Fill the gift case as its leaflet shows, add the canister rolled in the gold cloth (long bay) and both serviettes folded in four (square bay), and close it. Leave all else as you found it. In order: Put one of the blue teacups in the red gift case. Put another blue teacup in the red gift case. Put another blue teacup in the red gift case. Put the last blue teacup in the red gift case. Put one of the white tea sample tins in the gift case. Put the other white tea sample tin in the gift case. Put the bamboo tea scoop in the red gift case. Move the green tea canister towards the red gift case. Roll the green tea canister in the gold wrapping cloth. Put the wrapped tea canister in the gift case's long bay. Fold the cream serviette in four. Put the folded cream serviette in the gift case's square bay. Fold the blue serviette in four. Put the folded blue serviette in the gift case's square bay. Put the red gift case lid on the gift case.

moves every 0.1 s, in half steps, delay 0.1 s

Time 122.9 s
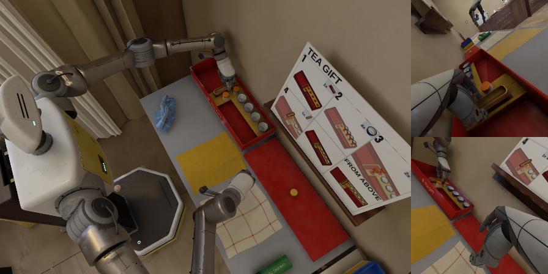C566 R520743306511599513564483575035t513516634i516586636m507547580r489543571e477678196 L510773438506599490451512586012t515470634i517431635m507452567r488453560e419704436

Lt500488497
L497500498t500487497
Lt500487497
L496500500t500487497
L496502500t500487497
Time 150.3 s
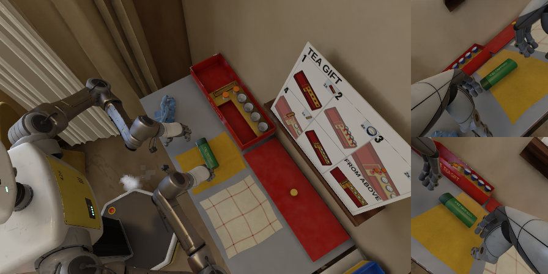C566 R478769317500600500583500556030t515527634i525573636m506573635r488573632e489726220 L453767360500600500407500463079t509509633i524413636m506415635r489415632e364735407

R485506473500498500500t500501500 L502510464502496501500i500511500m500505500r500506500e525516480
R486512476i500501500m500501500 L501516466i500505500m500505500r500505500
R488520480m500501500 L500520468500498500500t500495501i500501500m500501500
R490526485 L499526474t501490502i500501499m500502499
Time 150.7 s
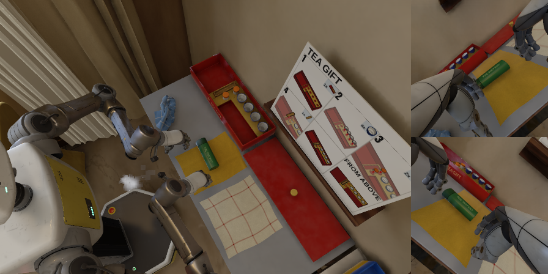C566 R475771312500600500582500557027t515529634i525572636m506572635r488573632e488727215 L454770352500600501408500461068t509510633i524426636m506425635r489425632e368739402

R494526490 L499530481t501495501i500502500m500501500
R494530494e495506493 L500534488t501495500
R495528497e496506495 L499532490t501494499
R497522498 L497528494t501491500
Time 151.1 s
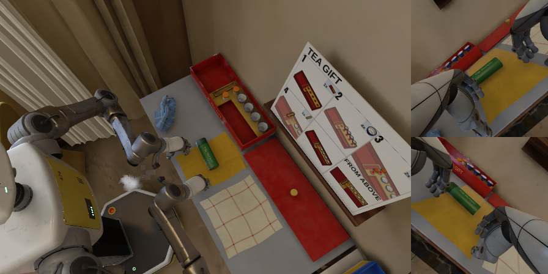C566 R474778310500600500582500557028t515529634i525572635m506573635r488573632e486729212 L454777348500600501408500461059t510502634i524427635m506427635r489427632e368743398

R497516496 L497520496t502490500
L498510499t502490500
R498502499 Lt502490500
Lt502490500
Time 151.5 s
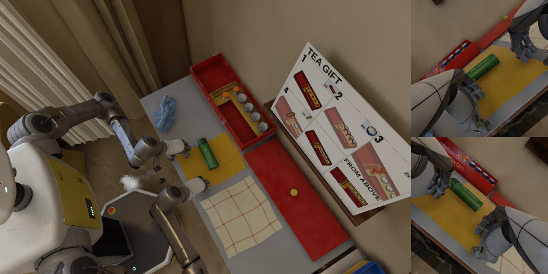C566 R474781309500600500582500557028t515529634i525572635m506573635r488573632e484731211 L454782347500600501408500461047t512490634i524428636m506427635r489427632e367745397

Lt502489500
Lt502489500
Lt501494500
Lt501495500
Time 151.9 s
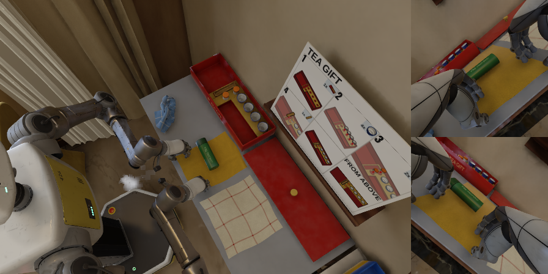C566 R474781309500600500582500557028t515529634i525572635m506573635r488573632e484731211 L454782347500600500408500461034t514477634i524428636m506427635r489427632e367745397

Li500501500m500501500
L498498499t500493499i500504499m500502499
Lt500498500i500499500m501500500
Lm500499500
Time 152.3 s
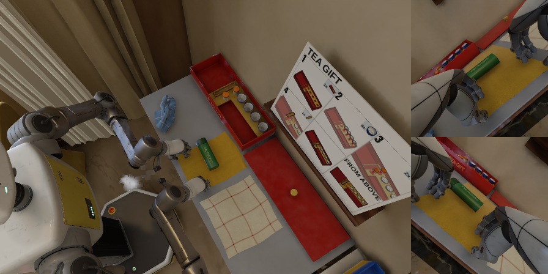C566 R474781309500600500582500557028t515529634i525572635m506573635r488573632e484731211 L454782347500600500408500461027t515472634i524429635m506428635r489427632e367745397

hold
hold
R497502501 L498502499
R497504501 L500504500
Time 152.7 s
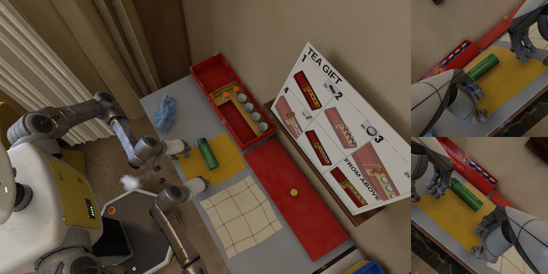C566 R474782309500600500582500557028t515529634i525572635m506573635r488573632e484731211 L454782347500600500408500461028t515471634i524427636m506427635r489427632e367745397

R499508502 L500508500
R500508500 L498508499
R500506500 L498506499
hold
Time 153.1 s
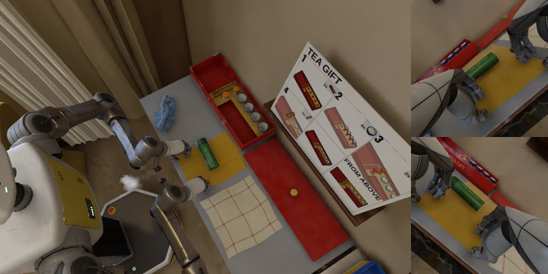C566 R474783310500600500582500557028t515529634i525572635m506573635r488573632e484731211 L454783347500600500408500461028t515471634i524427636m506427635r489427632e366745397

L498500499
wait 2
R497500501 L498500499
R498502499
R498504499 L498502499
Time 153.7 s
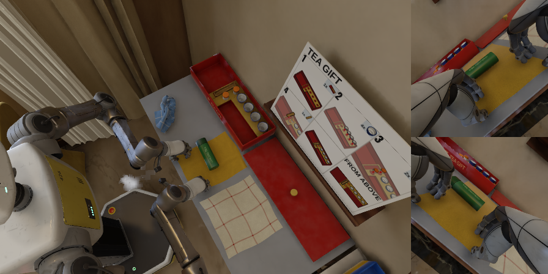C566 R474784310500600500582500557028t515529634i525572635m506573635r488573632e484732212 L454784347500600500408500461028t515471634i524427636m506427635r489427632e366745396

R498504499
R498504499 L498500499
R498504499 L498500499
L498502499
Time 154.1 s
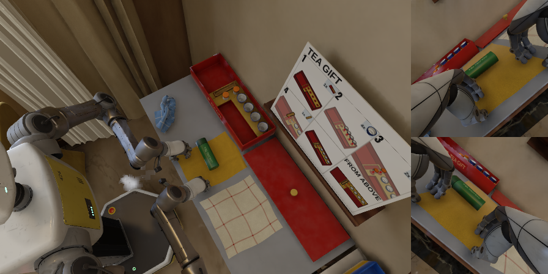C566 R474785310500600500582500557028t515529634i525572635m506573635r488573632e483732211 L454784347500600500408500461028t515471634i524427636m506427635r489427632e366746396

R498504499
L500500500
Rt500499501 L500502500i501500500
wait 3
Rt500502500i500499500m500499500r500497500 Lt500499500i500501500m500501500r500503500
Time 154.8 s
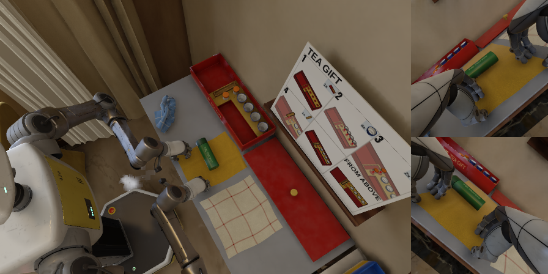C566 R474785310500600500582500558027t515529634i525572635m506573635r488573632e483732211 L454785347500600500408500461027t515471634i525428635m506427635r489427632e366746396

R498504499500500500500t501505500i500496500m500495500r500494500 Lt501496500i500505500m500505500r500506500
R498502499r500494500 L498502499r500506500
Rt501506500i500496500m500495500r500494500 Lt501496500i500505500m500505500r500506500
Rt501505500i500496500m500495500r500494500 Lt501496500i500505500m500505500r500506500
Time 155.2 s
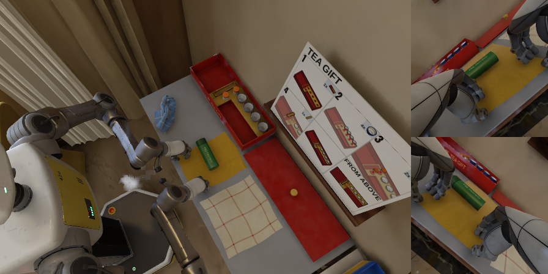C566 R474784310499600500582501558020t516532635i525569635m506568635r489567632e483732211 L454785347500600500408500461020t516468634i525432635m506432635r489433632e366746396

Rt501505500i500496500m500495500r500494500 Li500505500m500505500r500506500
Rt501506500i500496500m500495500r500494499 Lt501496500i500506500m500505500r500506499
Rt501506500i500495500m500495500r500494499 Lt501496500i500506500m500505500r500506499
Rt501506500i500495500m500495500r500494500 Li500506500m500505500r500506500
